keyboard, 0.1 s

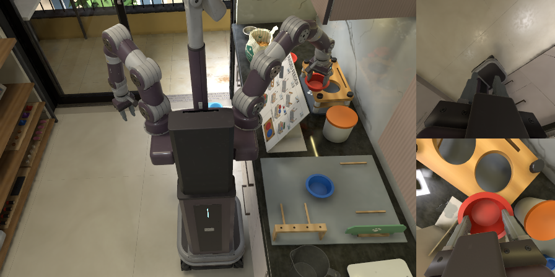R 492 1067 1243, 8 99 9, 76 -1 -65, 72. L -434 1150 1120, 0 100 0, 75 0 67, 36. Base. Camera 1260, -3 77 64, 100 4 0

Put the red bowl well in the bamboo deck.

R> z6 B 2 0 0.0
